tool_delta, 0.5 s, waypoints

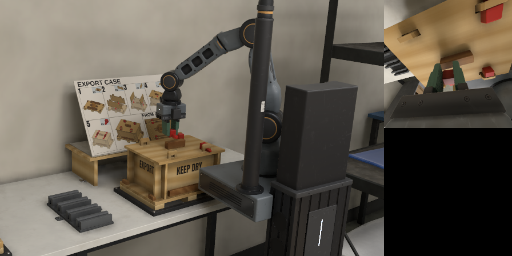R -54 504 1792, 0 100 0, 86 0 51, 23. Base. Camera 748, 1 26 96, 100 -5 0

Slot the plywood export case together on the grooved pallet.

R461446540501499484477 B500500500
